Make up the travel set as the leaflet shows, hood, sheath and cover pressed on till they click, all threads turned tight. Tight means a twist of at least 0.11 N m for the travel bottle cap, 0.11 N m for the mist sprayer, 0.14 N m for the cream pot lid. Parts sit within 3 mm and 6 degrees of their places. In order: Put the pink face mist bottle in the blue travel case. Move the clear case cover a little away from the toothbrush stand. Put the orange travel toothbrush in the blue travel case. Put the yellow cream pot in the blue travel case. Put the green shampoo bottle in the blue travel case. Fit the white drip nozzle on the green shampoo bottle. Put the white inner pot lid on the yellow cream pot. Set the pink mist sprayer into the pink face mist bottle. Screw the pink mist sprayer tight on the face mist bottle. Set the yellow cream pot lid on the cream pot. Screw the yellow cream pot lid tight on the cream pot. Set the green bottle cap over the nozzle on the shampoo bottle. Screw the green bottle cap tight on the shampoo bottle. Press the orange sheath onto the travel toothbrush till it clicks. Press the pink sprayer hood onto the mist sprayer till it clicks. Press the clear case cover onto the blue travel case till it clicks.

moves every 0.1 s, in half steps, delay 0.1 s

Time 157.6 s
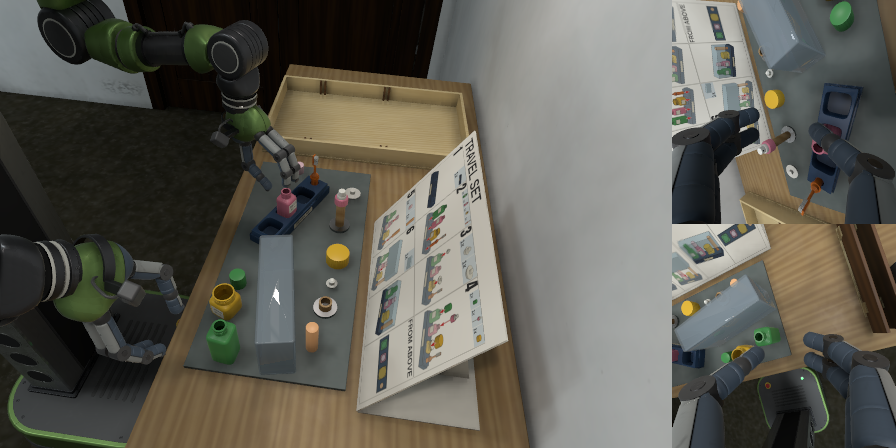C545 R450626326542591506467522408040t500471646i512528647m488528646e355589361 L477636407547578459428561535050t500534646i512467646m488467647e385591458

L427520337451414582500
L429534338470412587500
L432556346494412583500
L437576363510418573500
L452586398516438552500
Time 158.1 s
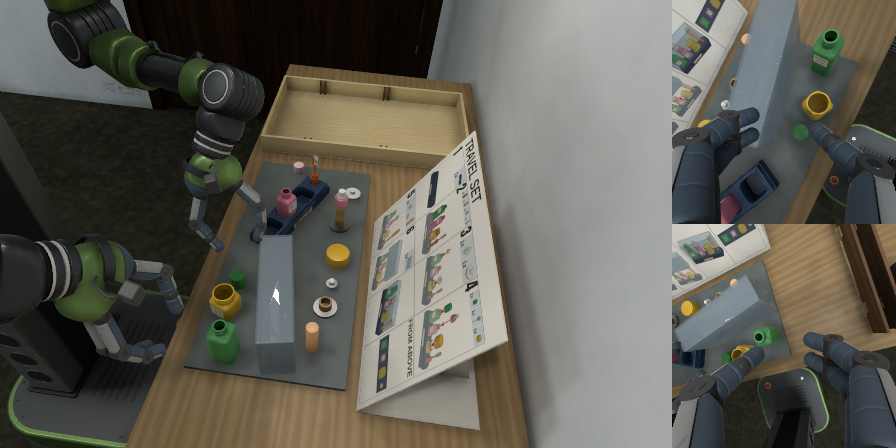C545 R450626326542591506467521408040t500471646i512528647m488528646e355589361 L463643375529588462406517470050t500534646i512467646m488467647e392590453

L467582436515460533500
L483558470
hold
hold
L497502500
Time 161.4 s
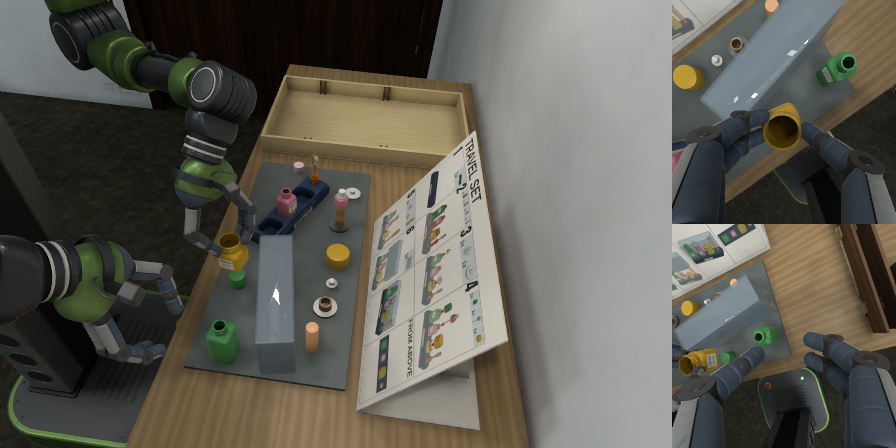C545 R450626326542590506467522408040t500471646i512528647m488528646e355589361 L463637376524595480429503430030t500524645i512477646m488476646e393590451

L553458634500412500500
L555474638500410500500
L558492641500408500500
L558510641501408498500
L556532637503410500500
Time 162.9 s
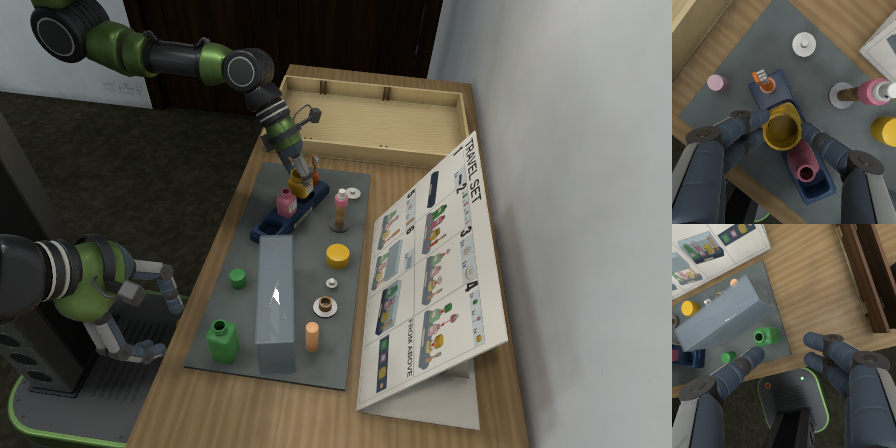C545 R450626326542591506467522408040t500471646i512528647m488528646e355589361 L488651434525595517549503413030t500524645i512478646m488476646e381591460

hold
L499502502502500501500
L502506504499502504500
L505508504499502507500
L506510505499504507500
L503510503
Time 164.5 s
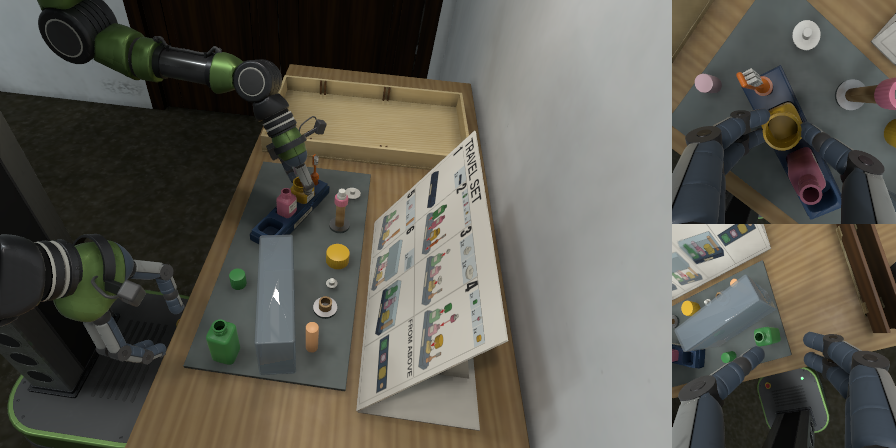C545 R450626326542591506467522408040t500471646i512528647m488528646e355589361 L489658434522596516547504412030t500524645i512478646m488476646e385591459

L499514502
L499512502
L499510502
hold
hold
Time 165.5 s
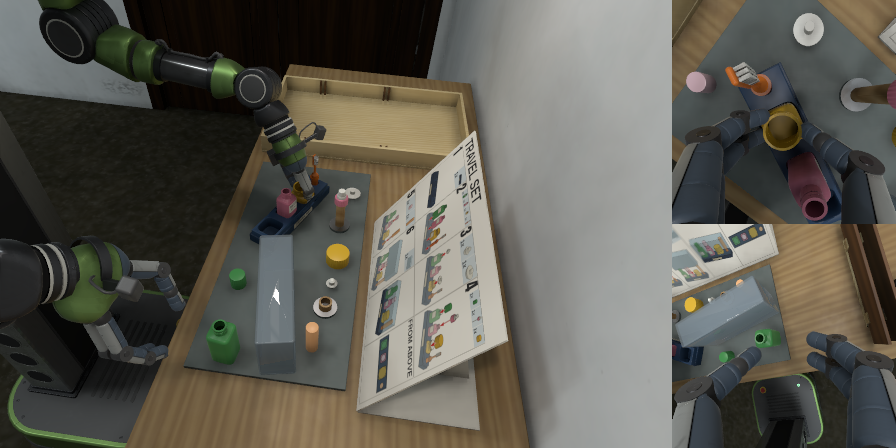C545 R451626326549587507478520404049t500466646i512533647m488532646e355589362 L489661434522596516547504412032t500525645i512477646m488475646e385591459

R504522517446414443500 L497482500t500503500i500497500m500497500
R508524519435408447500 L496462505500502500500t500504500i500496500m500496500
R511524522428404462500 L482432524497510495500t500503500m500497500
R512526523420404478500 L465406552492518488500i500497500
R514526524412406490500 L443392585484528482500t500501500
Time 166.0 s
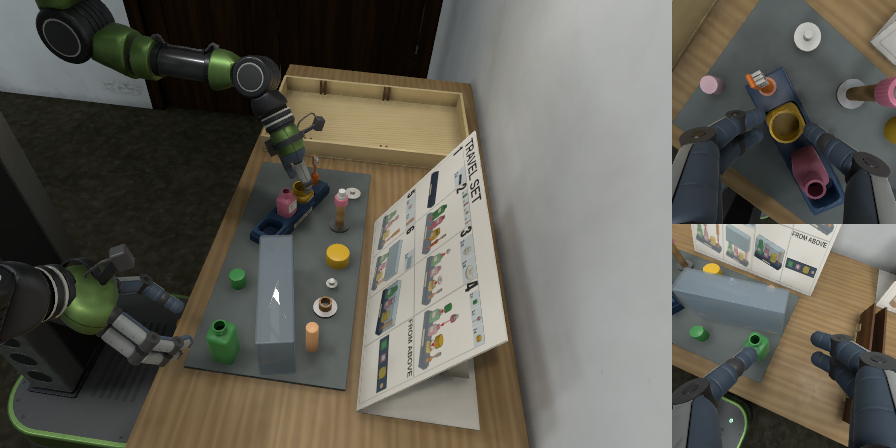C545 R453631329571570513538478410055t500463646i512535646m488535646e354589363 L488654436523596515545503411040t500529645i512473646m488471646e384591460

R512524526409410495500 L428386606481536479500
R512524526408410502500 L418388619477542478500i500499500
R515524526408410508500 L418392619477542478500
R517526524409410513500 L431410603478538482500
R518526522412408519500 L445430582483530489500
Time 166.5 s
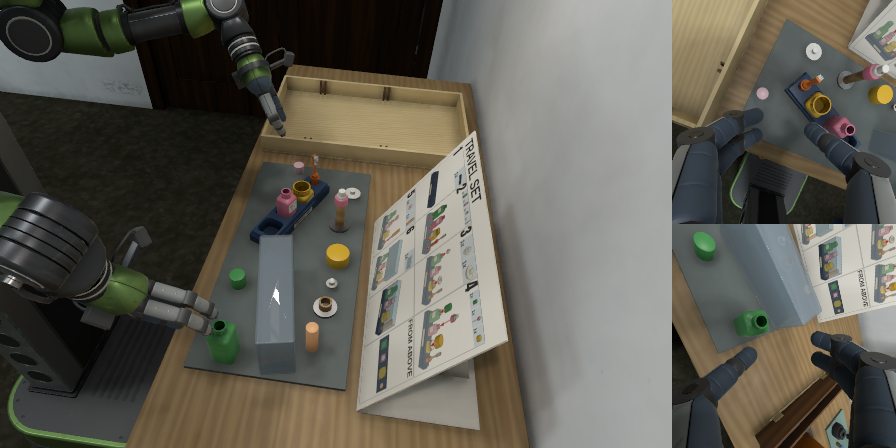C545 R456637334563577510577440477055t500463646i512535646m488535646e354589357 L474633457537593493520485403042t500530645i512471646m488471646e367589457

R518526522417406522500 L465458552
R518526522423402527500 L483478527496510499500
R518524522432398532500
R516524521443394541500
R518522520458394551500 L496498502500500500500
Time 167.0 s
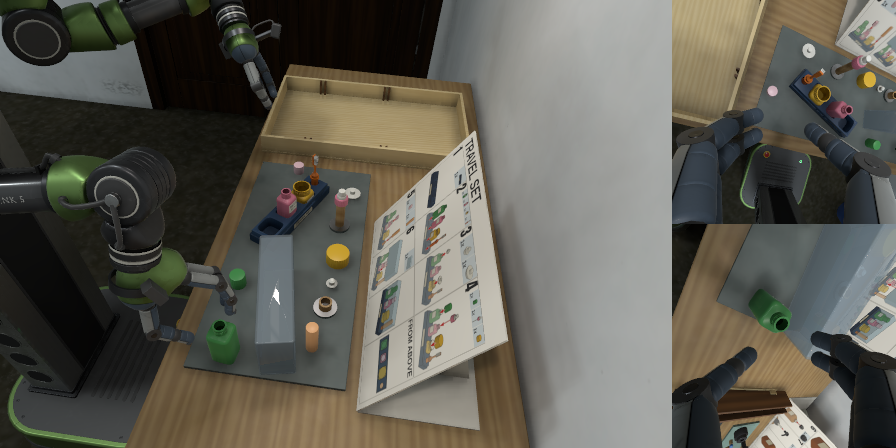C545 R459643339544590502571464560055t500463646i512535646m488535646e360590351 L468626465539591484509478403042t500530645i512471646m488471646e368589453

R517520517472400560500
R514514514486418558500
R510510510494440552500
R503504505499464536500
hold
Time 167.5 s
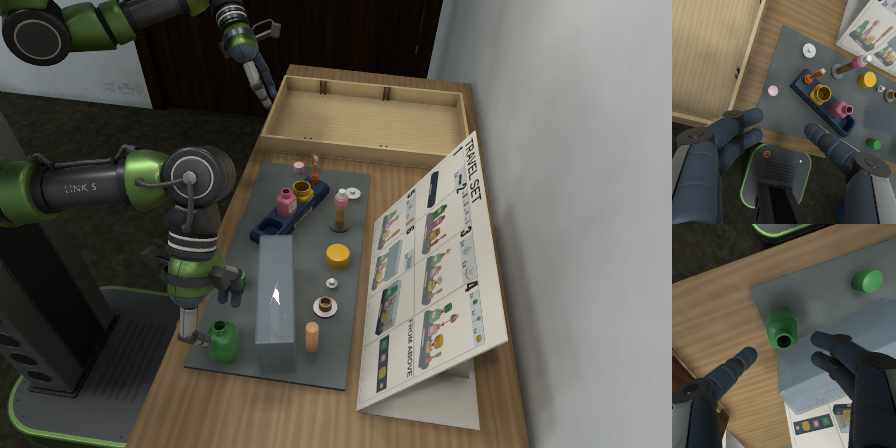C545 R462647342506600503530495595055t500463646i512535646m488535646e376590351 L468626466539591484509479403042t500530645i512471646m488471646e368589453

hold
hold
hold
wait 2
R500500500
R499502502
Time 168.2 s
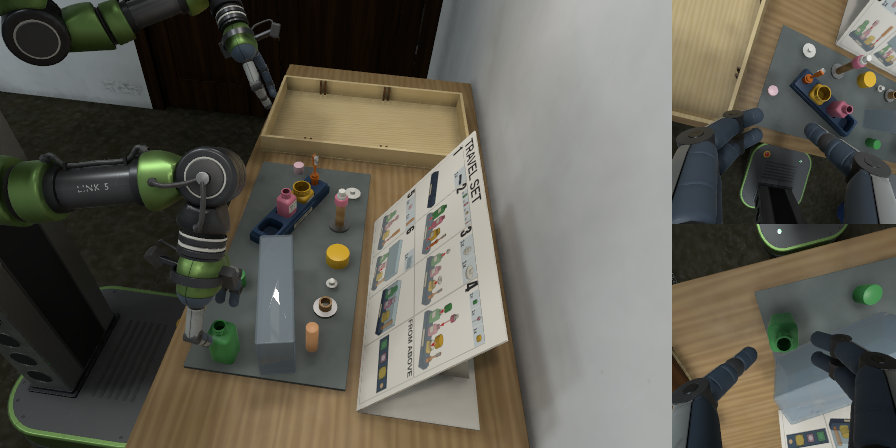C545 R462647342501600504526496597055t500463646i512535646m488535646e380590351 L468626466539591484509478403042t500530645i512471646m488471646e368589453

hold
hold
hold
R500522503500498500500t500503500i500497500m500497500
R502544504500496500500i500498500m500498500
R502556504t500503500i500497500m500497500
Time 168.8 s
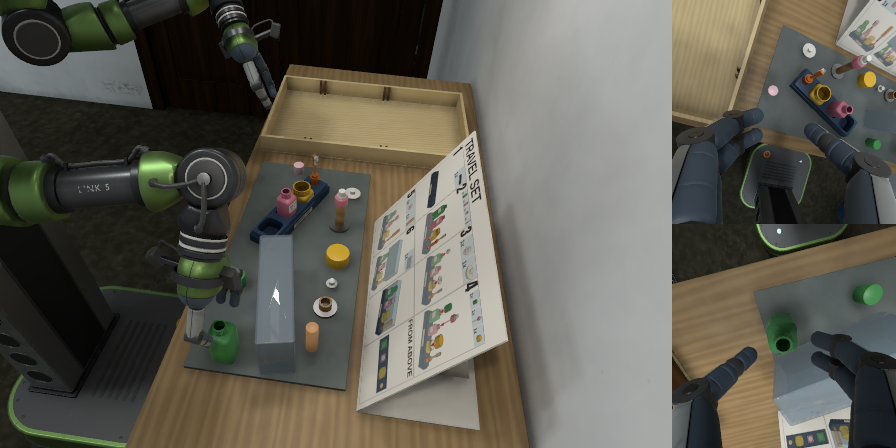C545 R462648343501600504525496597054t500464646i512535647m488535646e380590351 L468625466539591484509478403042t500530645i512471646m488471646e368589453

R499554502t500504500i500497500m500497500
R497536500t500501500i500499500m500499500
hold
hold
hold
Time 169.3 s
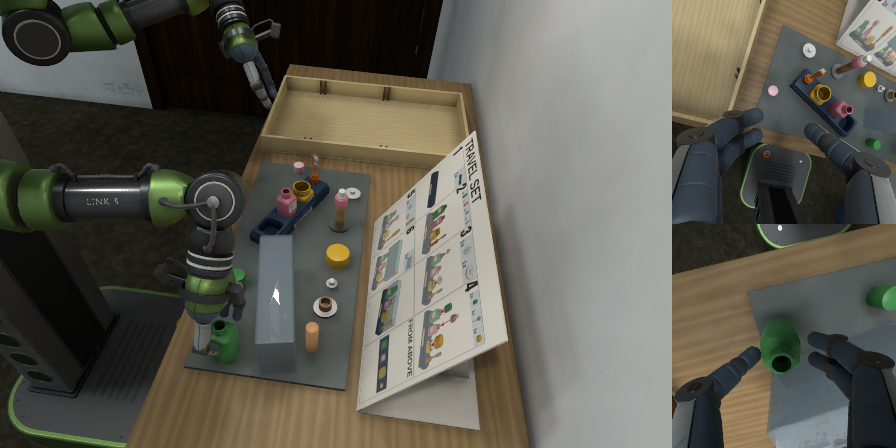C545 R462657343501600504524496597048t500467646i512532647m488532646e381590351 L468626466539591484509478403042t500530645i512471646m488471646e368589453

hold
Rt500505500i500495500m500495500
hold
Rt500505500i500495500m500495500
Rt500505500i500495500m500495500
Rt500505500i500495500m500495500
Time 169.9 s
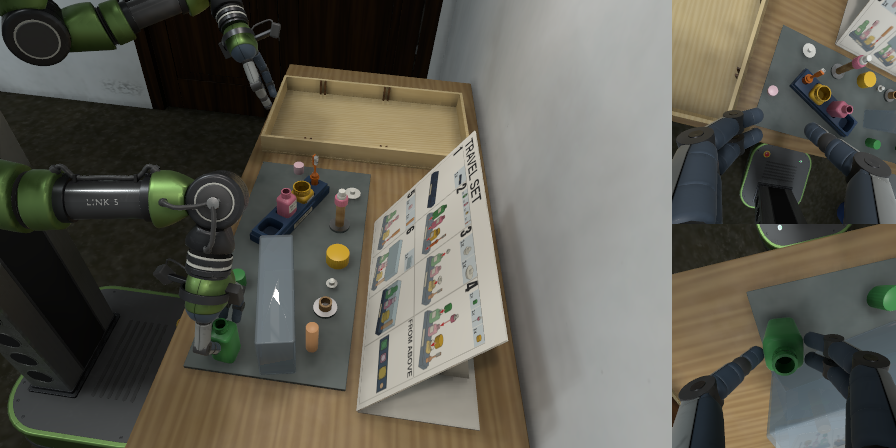C545 R462657343501600504524496597040t500472646i512528647m488528646e380590351 L468626466539591484509478403042t500530645i512471646m488471646e368589453

R498496499t500501500i500499500m500495500
R498482499t500503499i500498500m500498500
R498460499t500508498i500495499m500496499
R498426499t500513496i500492498m500493498
R499400502501502496500i500491497
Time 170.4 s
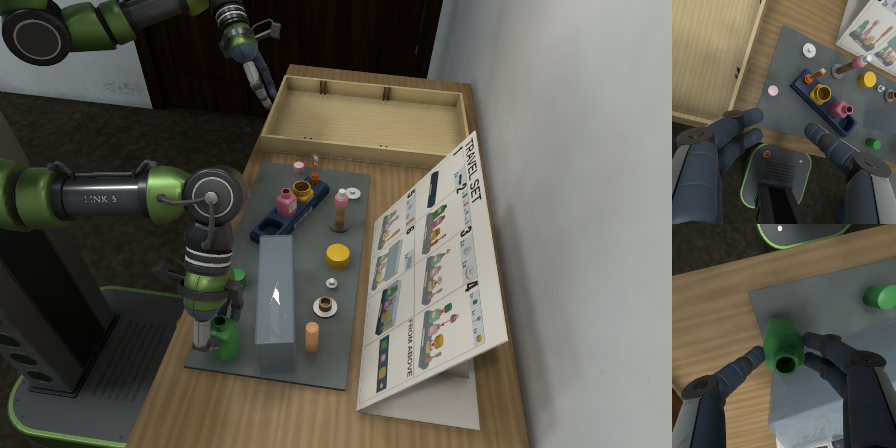C545 R462654343501600504524496597035t500474646i512526647m488526647e380590351 L468626466539591484509478403042t500530645i512471646m488471646e368589453

R498390506499506479500i500490497m500491497
R494394516499512457500m500490497
R495412537505528437500
R497430560517546426500
R502448579533560426500
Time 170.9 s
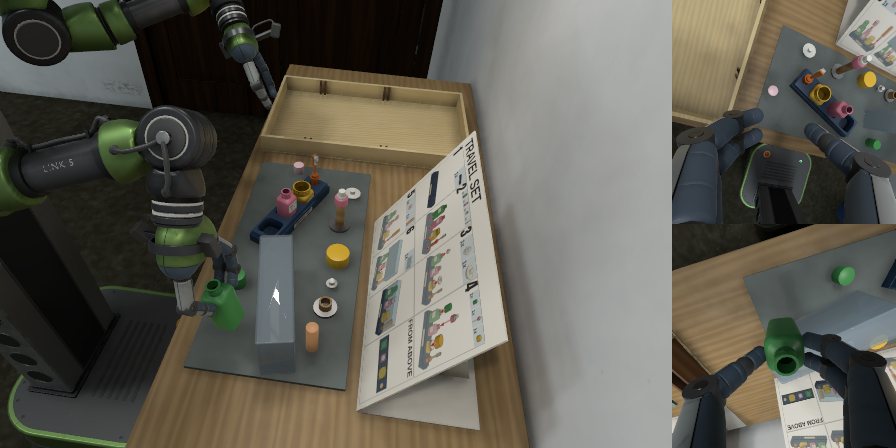C545 R463634346525597503531489594034t500475645i512526646m488525646e372591351 L468626466539591484509478403042t500530645i512471646m488471646e368589453

R506460593548568436500
R510470604562572453500
R514478612574572470500
R517486618580572488500
R518492623583572506500
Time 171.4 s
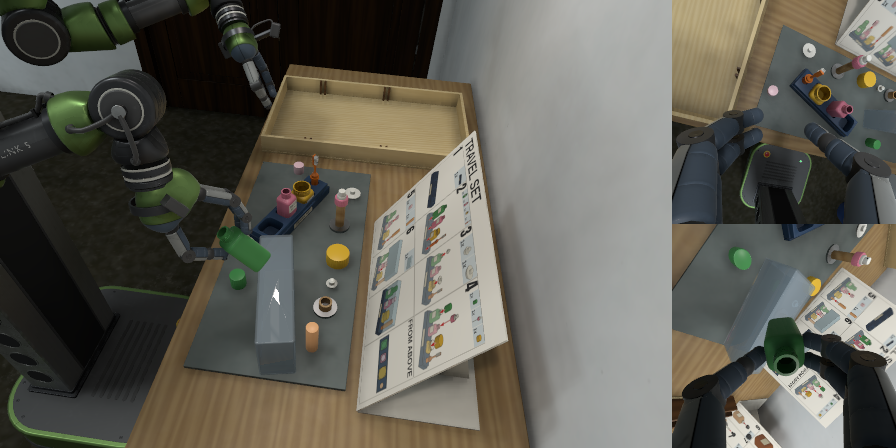C545 R466626367563577512558444559034t500475645i512526646m488525646e359590348 L468625466539591484509479403042t500530645i512471646m488471646e368589453

R519498625583572519500
R518506626580572529500
R519518625571574543500
R522528621558574555500
R523544614538572570500
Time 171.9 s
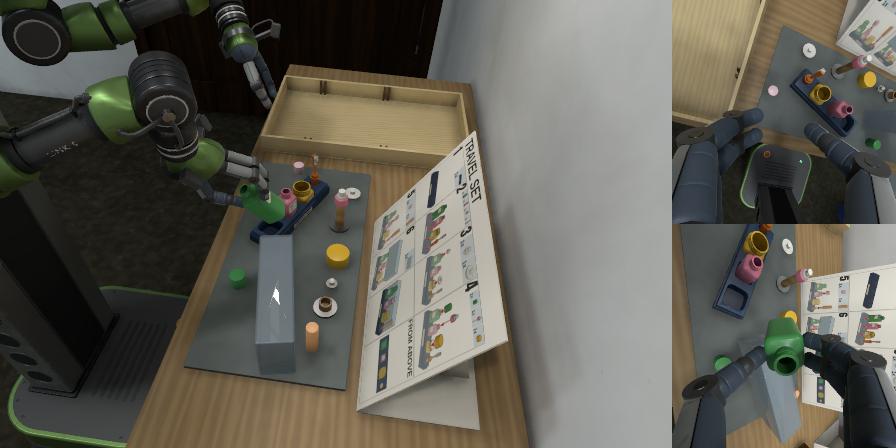C545 R470627392560577521580441489034t500475645i512526646m488525646e369591351 L468626466539591484509479403042t500530645i512471646m488471646e368589453

R521558603518566579500
R518568582495554581500
R516572560481540577500
R509564536476524563500
R503552518479514548500
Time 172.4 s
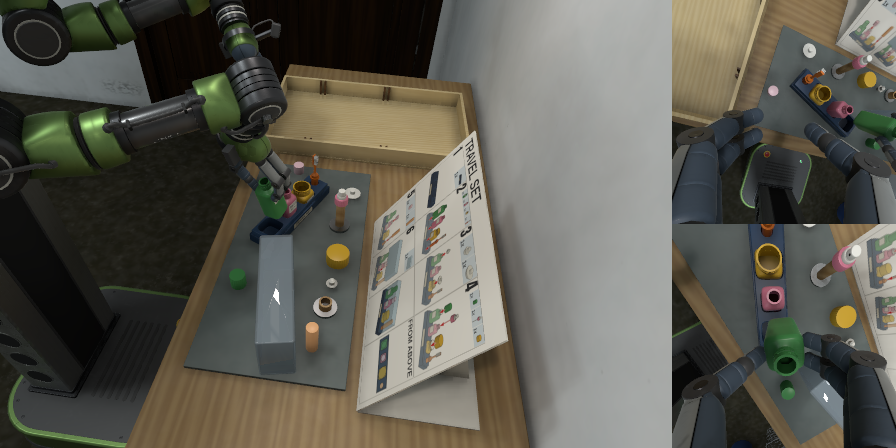C545 R474641409520598507586486451034t500475645i512526646m488525646e395586362 L468626466539591484509479403042t500530645i512471646m488471646e368589453

R498532506487506528500 L497498497
R497516500
hold
hold
hold
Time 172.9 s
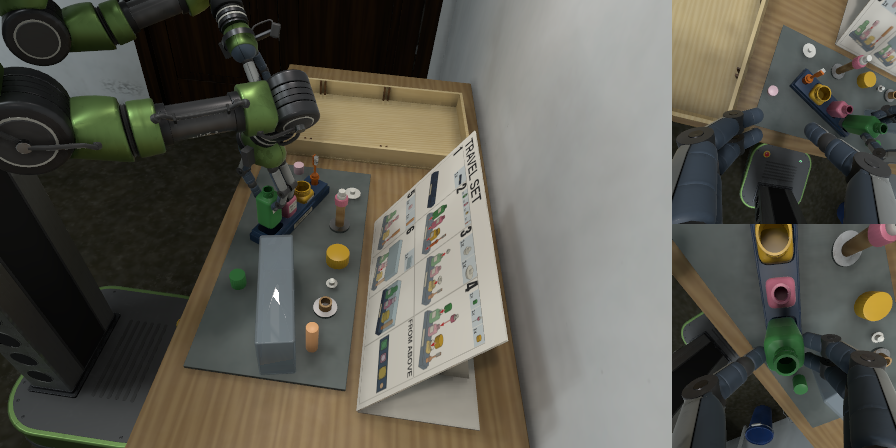C545 R473647410503600499586497448034t500475645i512526646m488525646e408580368 L468626466539591484509478403042t500530645i512471646m488471646e368589453

hold
R498502499498498499500
R497506497497496497500
R498510496497494497500
R497512495497494497500
R498510496
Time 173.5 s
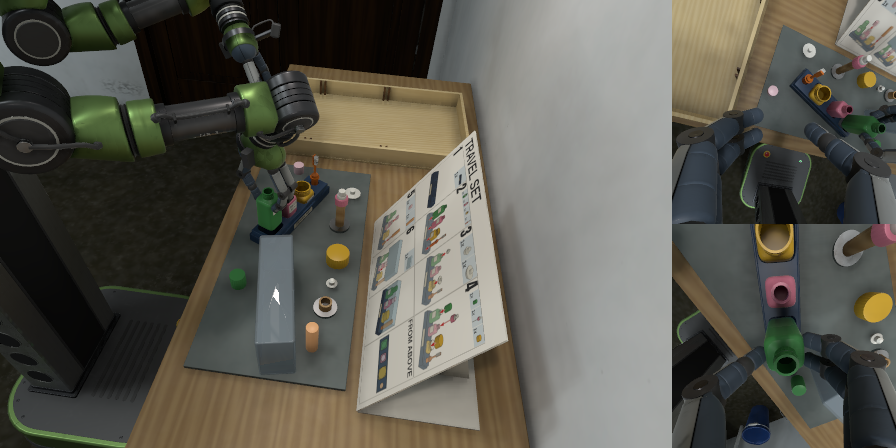C545 R473648410504600498587495450034t500475645i512526646m488525646e408580368 L468626466539591484509478403042t500530645i512471646m488471646e368589453

R498508496
R498508499
R498512499
R498514499
R498514499
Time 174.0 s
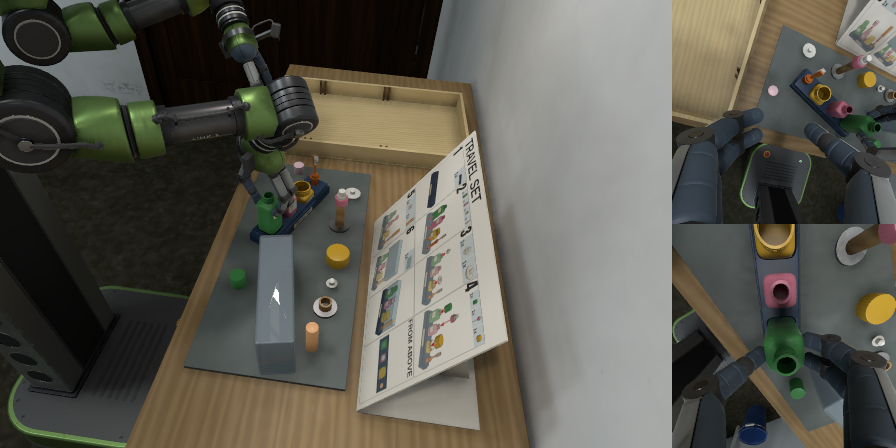C545 R473650410505600497587495451034t500475645i512526646m488525646e408580368 L468626466539591484509478403042t500530645i512471646m488471646e368589453

R498512499
R498514499
R498514499
R498514499
R498514499
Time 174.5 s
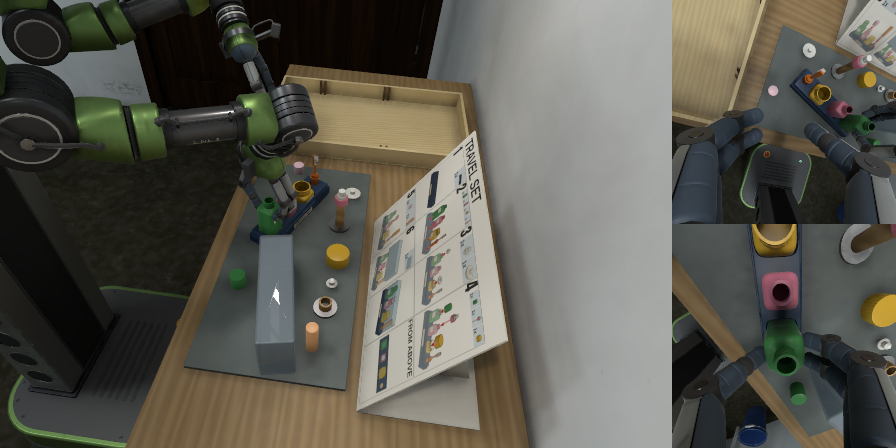C545 R474654410505600497587495451034t500475645i512526646m488525646e409579369 L468626466539591484509478403042t500530645i512471646m488471646e368589453

R498514499
R498512499
R497510497
hold
hold
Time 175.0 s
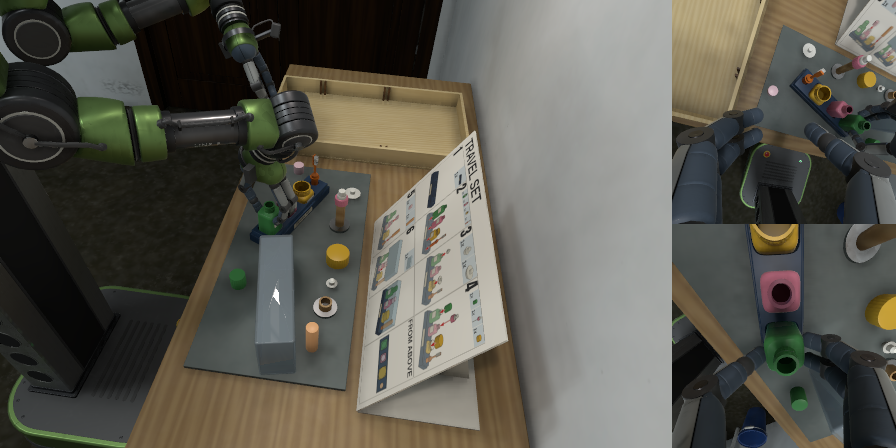C545 R474656410505600497587495451034t500475645i512526646m488525646e409579369 L468626466539591484509478403042t500530645i512471646m488471646e368589453

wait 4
R497500497
hold
hold
Lt500503501i500498501m500498501
Lt500514503i500487503m500487503
Lt500526504i500474503m500475503
Lt500538500i500463500m500463500
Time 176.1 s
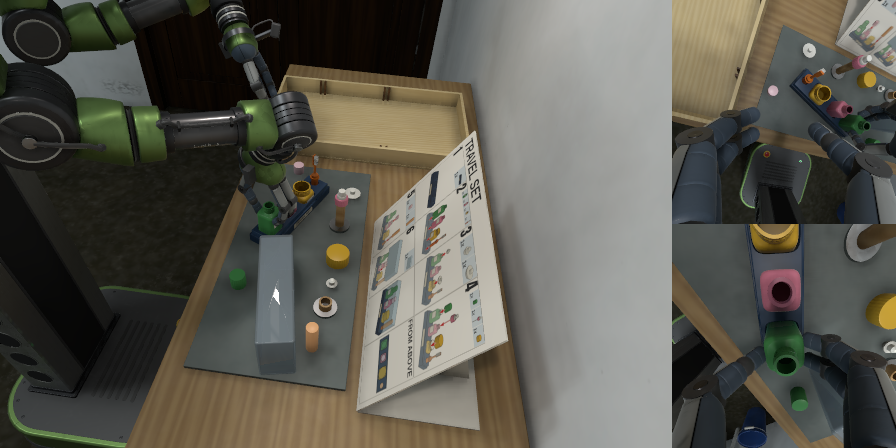C545 R473656410505600497587494451034t500475645i512526646m488525646e409579369 L468626466539591484509478403057t500538647i512464649m488464649e368589453

Li500467497m500467497
Lt500520496
hold
hold
hold
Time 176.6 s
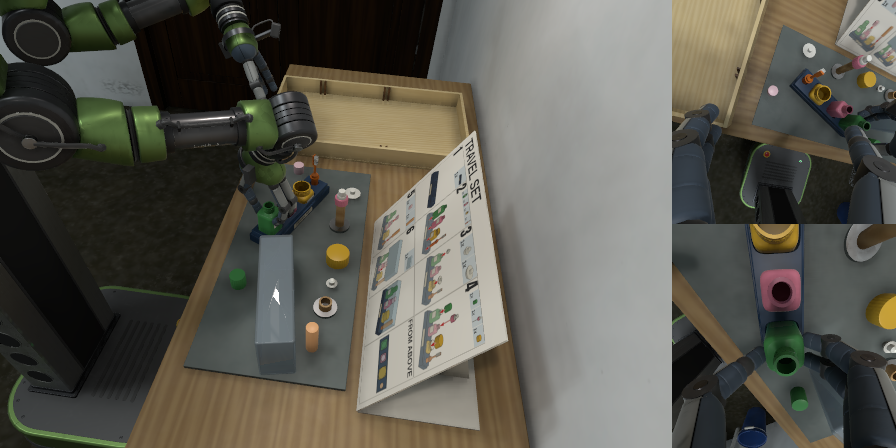C545 R473656410505600497587494451034t500475645i512526646m488525646e409579369 L468626466539591484509478403126t500574646i512426647m488426647e368589453

Rt500505499i500495499m500495499 Lt500492500i500508500m500508500
Rt500500501i500499500m500499500 Lt500488500i500512500m500512500
Rt500499500i500502500m500502500 Lt500489500i500511500m500511500
R498496499t500498500i500503500m500503500 Lt500489499i500510499m500511499
R498484499t500497499i500504500m500504500 Lt500489500i500511500m500511500
R497466497t500497500 L499498494500498500500t500489500i500511500m500511500
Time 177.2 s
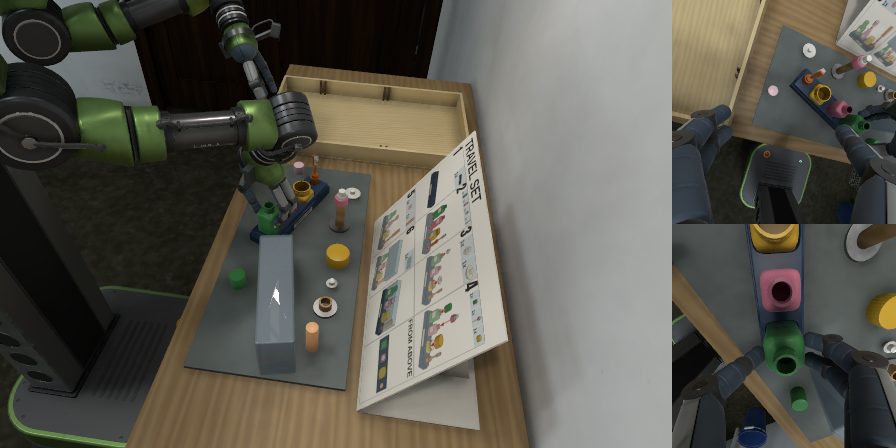C545 R473656410505600497587495451038t500473646i512528647m488527647e409579369 L468626466539591484509478403104t500561646i512440647m488440647e368589453

R495444491505504491500t500497500 L510500472501494498500t500488500i500512500m500512500
R491428477513510485500 L524504439501486498500t500489497i500511497m500512496
R478426435521528481500t500498500m500501500 L540516398501478498500t500489492i500511492m500512491
R467432392529548480500 L554530365500470500500t500487485i500513486m500513485
R458444356534562481500 L563546345495466503500t500488487i500512487m500511488
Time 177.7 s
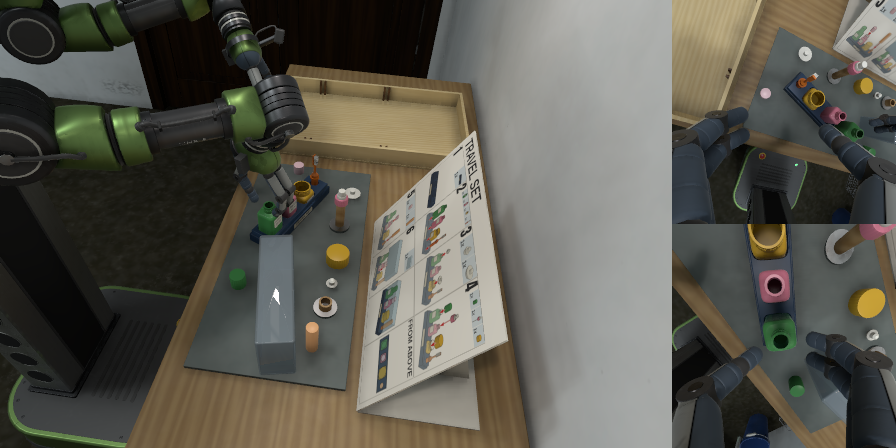C545 R473646407511599502584492446044t500469645i512531647m488530647e401584364 L472627458540591487515479403067t500543643i512458644m488460643e366589454

R453452343536570481500 L568554336492464506500t500489492i500511492m500510493
R452458338535572482500 L569560334491464511500t500489497i500510497m500510498
R450460340534574484500 L569564334490464515500t500491499i500506499m500506499
R452462341529576487500 L569568337488464521500i500506499m500506499
R452464341526578490500 L569570337488464527500t500498499i500502499m500502499
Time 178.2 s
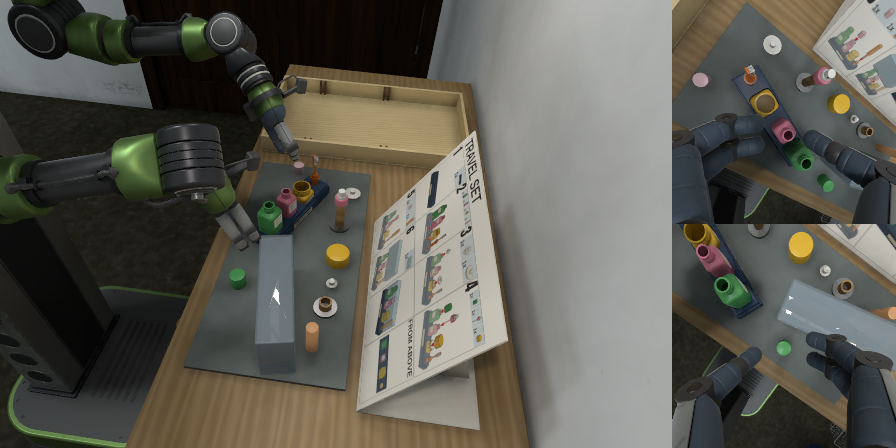C545 R464636377528595517551500414045t500468645i512531647m488531647e372591350 L485638427536593494540478411033t500525630i512475631m488476631e373590461

R453466340524578493500 L571572338490464531500t500496498i500504499m500504499
R455468341521578497500 L570576340493464533500t500499499i500501500m500501500
R455470347518576500500 L568580348498466534500t500496498i500502499m500502499
R458474356516574503500 L562582359499468533500t500501501i500500501m500500501
R464476377513564503500 L550578386500474528500t500498500i500502500m500502500
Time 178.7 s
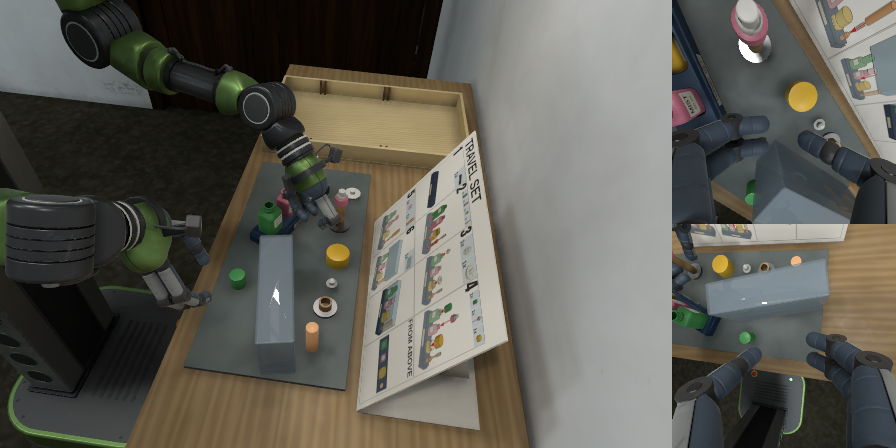C545 R456629345540590514500515401045t500468645i512531647m488531647e355590356 L499654396517598495564485425025t500521628i512479630m488479630e402588450

R470482401510552503500 L536570416501480521500t500501502i500501501m500500501
R478488435506534502500 L521550450500488513500t500501501
R487494466
hold
hold
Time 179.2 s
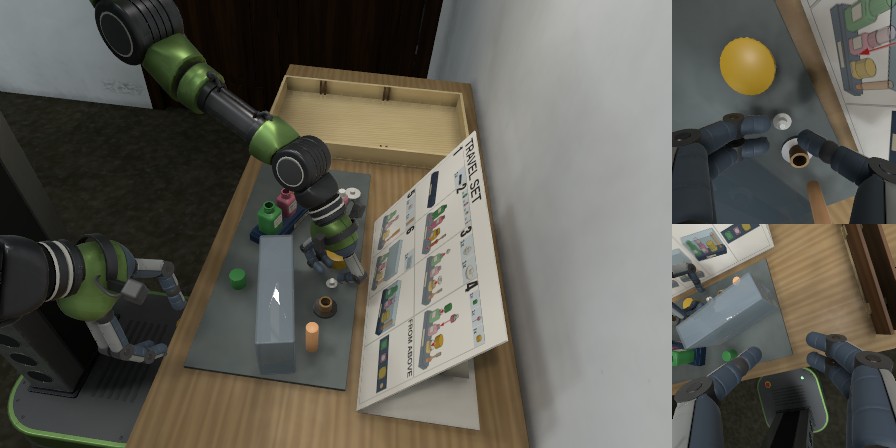C545 R450626326542590507468522408046t500468645i512531647m488531647e355589361 L506667379503600497575496434024t500521630i512480631m488480631e424576434

hold
R499498502
hold
hold
R500498503
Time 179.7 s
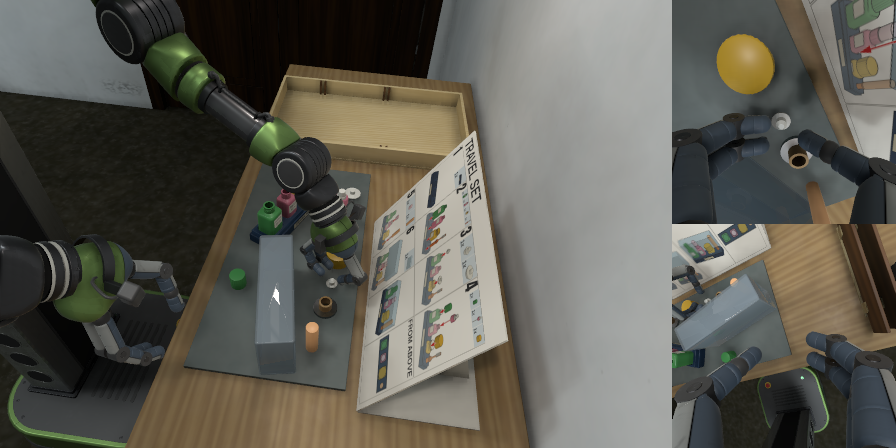C545 R450626326542590506467522408046t500468645i512531647m488531647e355589361 L506667378503600497575496434025t500521630i512480631m488480631e424576433

hold
L497498503
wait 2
R499498502
hold
L499504502
L495518503
L495530503
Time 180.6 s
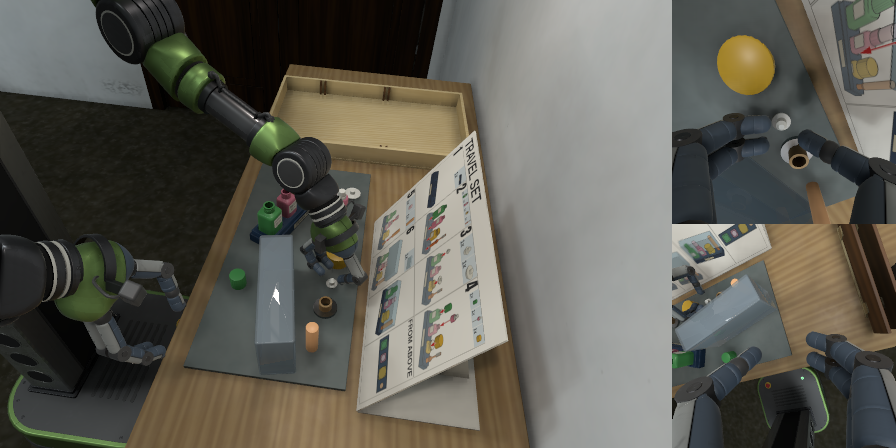C545 R450626326542590506467522408046t500468645i512531647m488531647e355589361 L506667379503600497575496434025t500521630i512480631m488480631e424576433

L495536503
L497530503
hold
L497508503
R497498503
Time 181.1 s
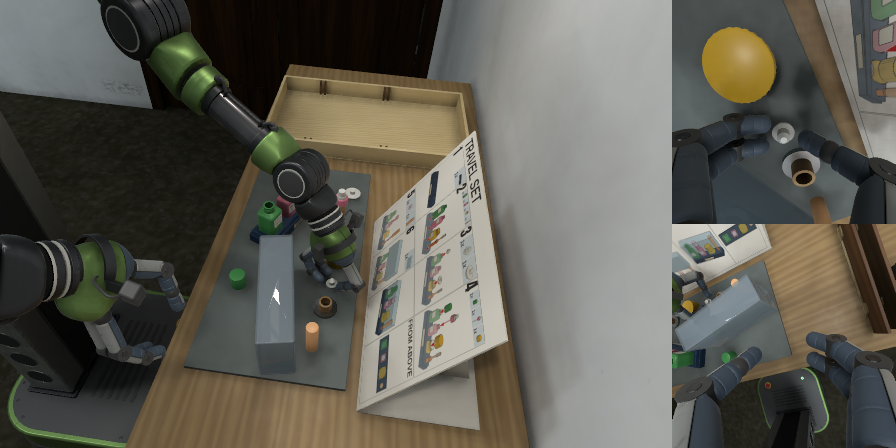C545 R451626326542590506467522408046t500468645i512531647m488531647e355589361 L506673379503600497575496434025t500521630i512480631m488480631e428573431

hold
hold
Lt500497500i500503500m500503500
Lt500495500i500505500m500505500
Lt500495500i500505500m500505500
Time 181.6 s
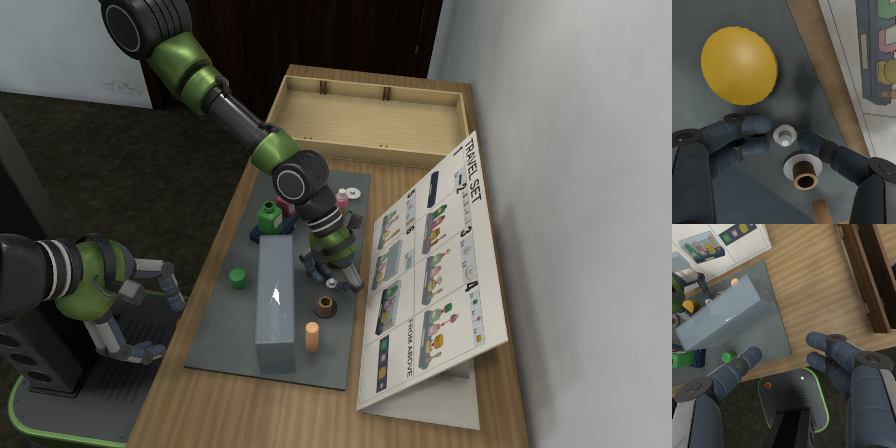C545 R450626326542590506467522408046t500468645i512531647m488531647e355589361 L506674379503600497575496434022t500520630i512481631m488481631e428573431

Lt500495500i500506500m500505500
Lt500495500i500506500m500505500
Lt500497500i500506500m500502500
Lt500499499i500501499m500501499
Lt500497497i500502498m500502498
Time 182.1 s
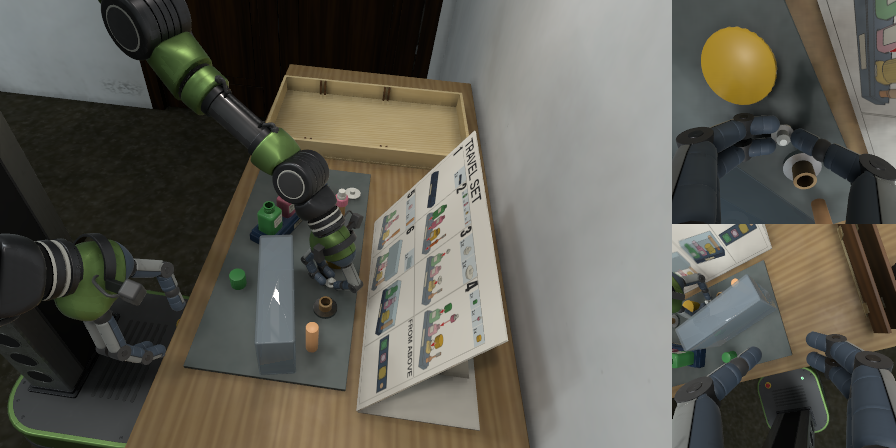C545 R450626326542590506467522408046t500468645i512531647m488531647e355589361 L506673379503600497575496434011t500515630i512488632m488486631e428573431

Li500501498
L499490502t500497499i500502499m500502499
L499478502
L495454503500502500500m500502500
L491428508500506500500
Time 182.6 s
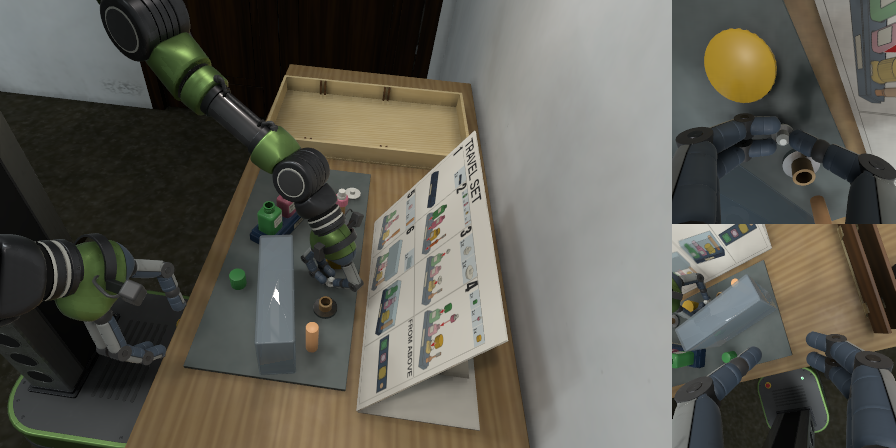C545 R451626326542591506467522408046t500468645i512531647m488531647e355589361 L506672379503600497575496434009t500513629i512488630m488486630e427574432

L477404522500516500500i500502499m500503499
L459388541500530500500t500498499
L438390560500546500500
L421402577500560500500
L406422589500572500500
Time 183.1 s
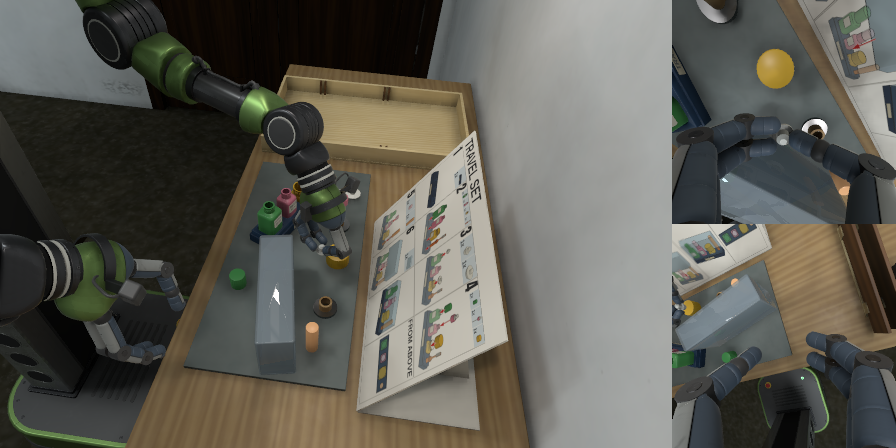C545 R450626326542590506467522408046t500468645i512531647m488531647e355589361 L499653385503600497563496422008t500513629i512488630m488487631e414583441

L400442596500580500500
L396466598500582500500
L398486595499582502500
L418508578499566502500
L443526554499546502500
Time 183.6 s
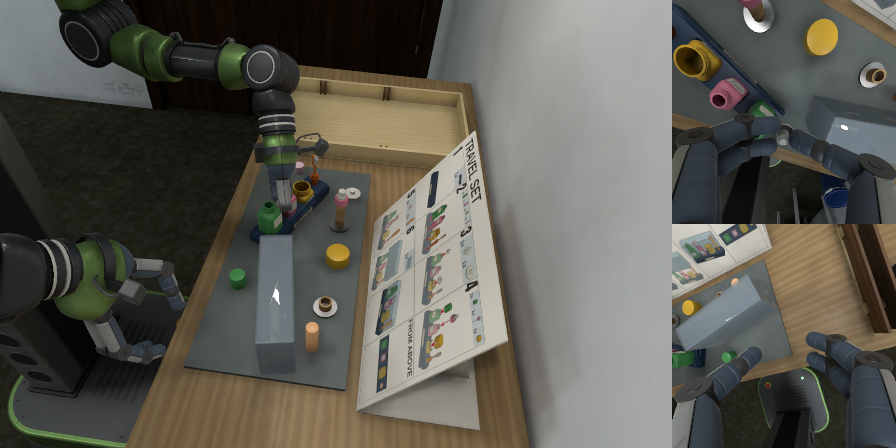C545 R450626326542590506467522408046t500468645i512531647m488531647e355589361 L480644404501600496514496401008t500513629i512488630m488487631e397589454

L467528530499526502500
hold
hold
hold
hold
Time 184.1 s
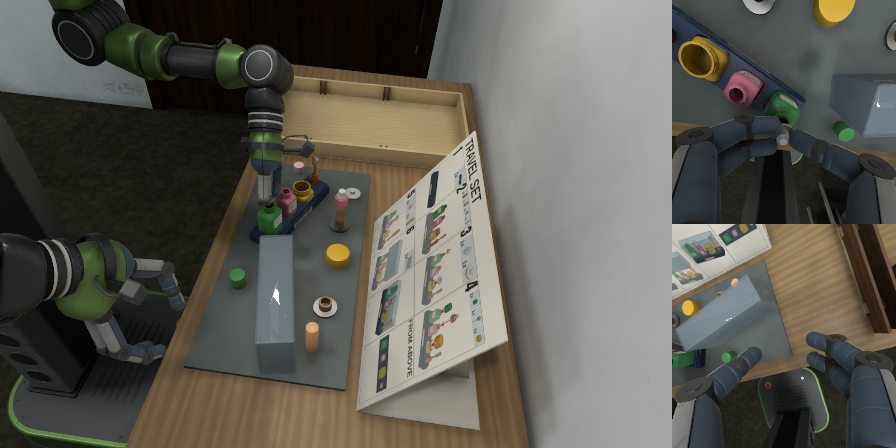C545 R451626326542591506467522408046t500468645i512531647m488531647e355589361 L474648410500600495498495400008t500513629i512488630m488487631e392590456

hold
L497500500
L496506502
L496510502499500502500
L496512502
L499510502
L499508502
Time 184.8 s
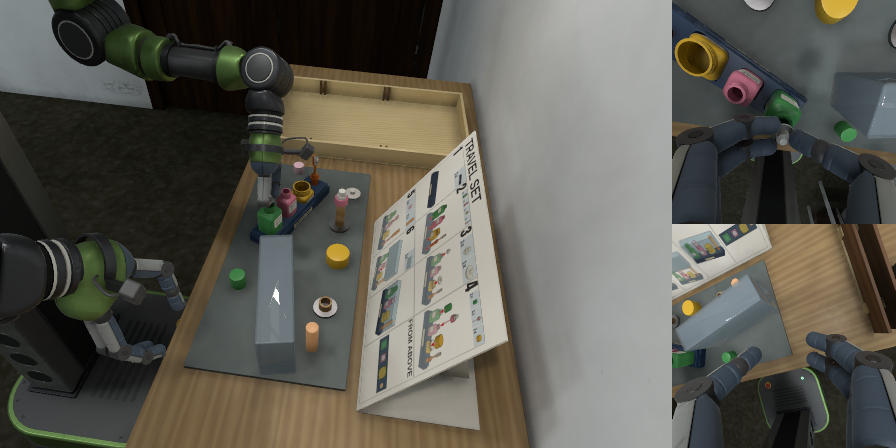C545 R450626326542590506467522408046t500468645i512531647m488531647e355589361 L474649410499600495498495400008t500513629i512488630m488487631e392590457

L499510502
L497512500
L497512500
hold
hold
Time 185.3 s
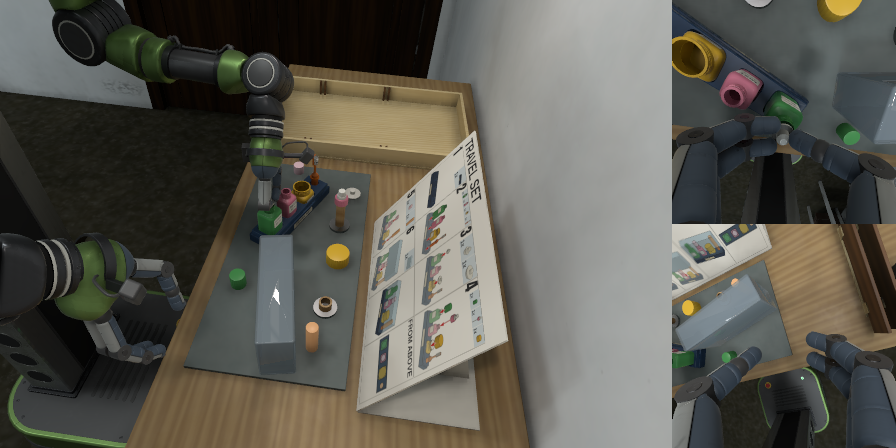C545 R450626326542590506467522408046t500468645i512531647m488531647e355589361 L474651410499600495498495400008t500513629i512488630m488487631e393590456

hold
Lt500499500m500503498
Li500501499m500501499
L500498500t500501500i500499500m500499500
Lt500502500i500498500m500498500
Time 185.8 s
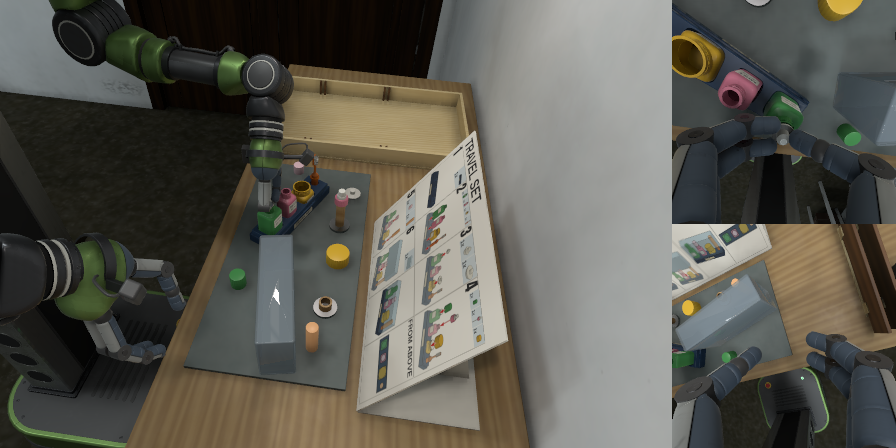C545 R450626326542590506467522408046t500468645i512531647m488531647e355589361 L474652410499600495498495400009t500513629i512488630m488487631e393590456

Lt500503500i500497500m500497500
L497496500t500504500i500496500m500496500
L497482500t500510500i500489500m500490500
L501466506500500497500t500513500i500486500m500488500
L525448526494494485500m500490500
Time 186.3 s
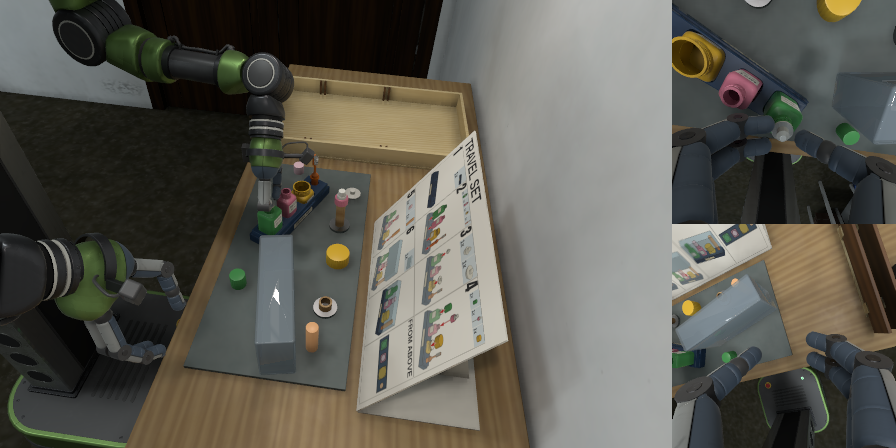C545 R450626326542590506467522408046t500468645i512531647m488531647e355589361 L474651410499600495498495400024t500521629i512481631m488479631e393590456

L555440550487486469500
L586446578483478458500
L607460596484472456500t500501501
L624482607491468470500
L633504609498468490500
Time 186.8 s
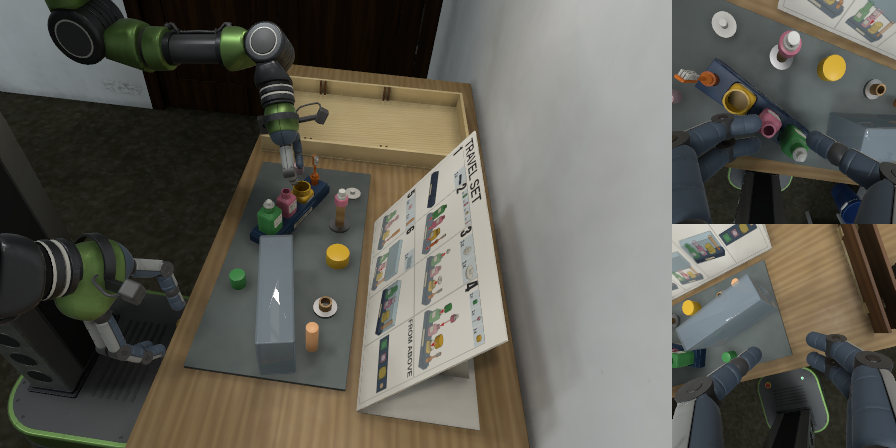C545 R450626326542590506467522408046t500468645i512531647m488531647e355589361 L489641422522597487508485401040t500529629i512472631m488472631e389590459

L631536605506468515500
L623566596509472533500
L599594578509476539500
L574612558508482535500
L542612537505488525500
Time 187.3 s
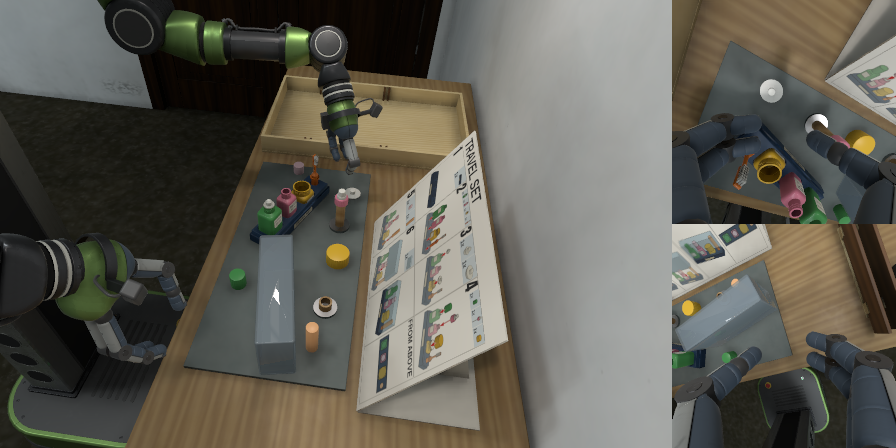C545 R451626326542591506467522408046t500468645i512531647m488531647e355589361 L513652441510599494529491405041t500529630i512472631m488472631e414585460

L520600519503494515500
L505570509
hold
L496514502
hold
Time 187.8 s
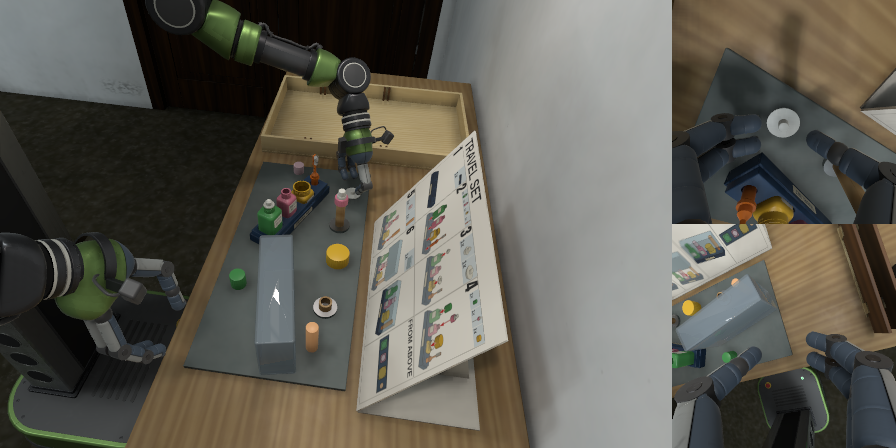C545 R450626326542590506467522408046t500468645i512531647m488531647e355589361 L518668445501600496533496406041t500529630i512472631m488472631e433575461

hold
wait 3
L498498499
L497500497
hold
hold
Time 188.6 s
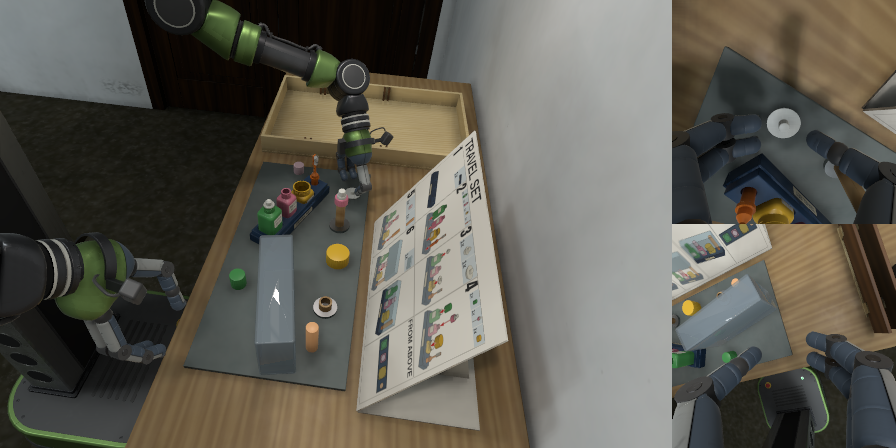C545 R450626326542590506467522408046t500468645i512531647m488531647e355589361 L517669444501600496533496406041t500529630i512472631m488472631e433575461

hold
L499510502
L497522503
L497528503
L499526502
L497518500
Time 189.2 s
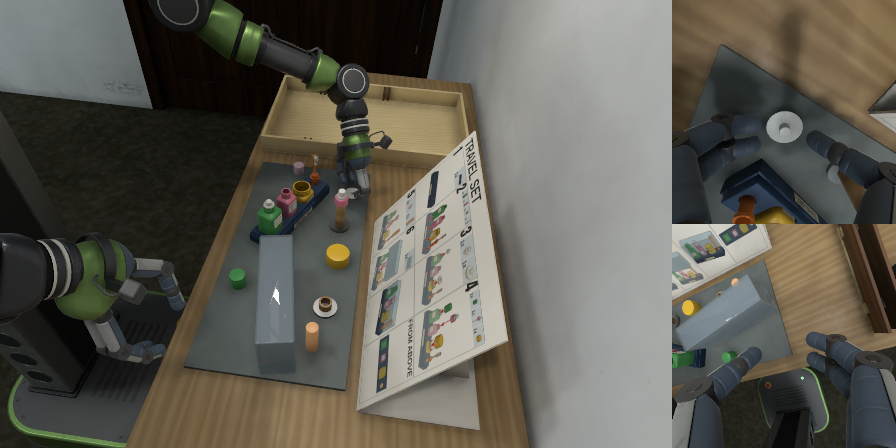C545 R450626326542590506467522408046t500468645i512531647m488531647e355589361 L517672445501600496533496406041t500529630i512472631m488472631e435574461

hold
hold
hold
hold
Lt500494500i500505500m500505500
hold
